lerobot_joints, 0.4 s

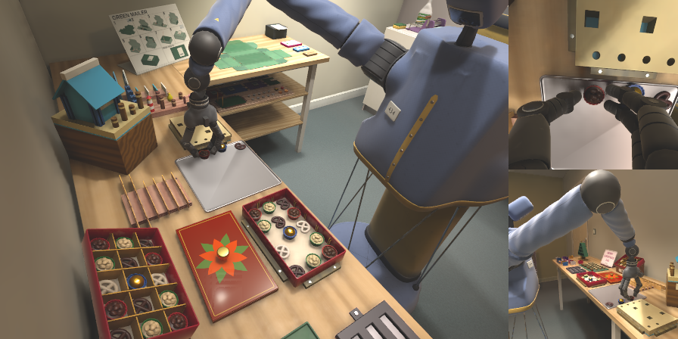R joints 123 38 -127 110 -68 19 -38, 735 -251 36, -1 0 -100, -97 -24 1, 40, tips 0 -32 177, 15 31 178, -15 30 178. Torso joints 498. Base. Camera 855 598 674, -26 -71 -65, -95 31 5
{"j1.pos": 123.1, "j2.pos": 38.5, "j3.pos": -127.0, "j4.pos": 109.5, "j5.pos": -67.6, "j6.pos": 19.2, "j7.pos": -37.5, "grip.pos": 26, "thumb_x.pos": 0.0, "thumb_y.pos": -31.8, "thumb_z.pos": 176.7, "index_x.pos": 15.2, "index_y.pos": 30.5, "index_z.pos": 178.1, "middle_x.pos": -15.2, "middle_y.pos": 30.4, "middle_z.pos": 178.2, "t1.pos": 498.2, "forward.pos": 0.0, "left.pos": 0.0, "turn_left.pos": 0.0}

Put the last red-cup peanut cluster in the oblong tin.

{"j1.pos": 122.6, "j2.pos": 38.6, "j3.pos": -127.0, "j4.pos": 109.6, "j5.pos": -67.3, "j6.pos": 18.6, "j7.pos": -37.5, "grip.pos": 26, "thumb_x.pos": 0.0, "thumb_y.pos": -31.5, "thumb_z.pos": 176.6, "index_x.pos": 15.2, "index_y.pos": 30.7, "index_z.pos": 178.1, "middle_x.pos": -15.2, "middle_y.pos": 30.6, "middle_z.pos": 178.1, "t1.pos": 498.3, "forward.pos": 0.0, "left.pos": 0.0, "turn_left.pos": 0.0}
